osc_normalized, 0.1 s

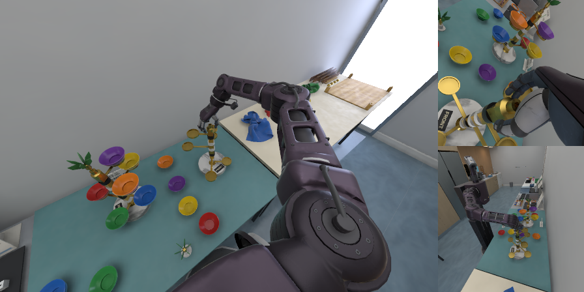R 542 -303 305, -2 -8 -100, 19 98 -8, 40, tips 13 13 104, 20 66 105, 5 66 105, -8 34 56, -18 33 50. Base. Head -36 49. Camera 115 -49 760, 53 -38 -76, -58 -81 0

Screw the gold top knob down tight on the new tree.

[0.000, 0.000, 0.000, 0.000, 0.000, 0.000, 0.38, 0.000, 0.070, 0.000, 0.000, -0.067, -0.001, 0.000, -0.064, -0.001, 0.000, 0.000, 0.000, 0.000, 0.000, 0.000, 0.000, 0.000, 0.000, 0.000, 0.000]
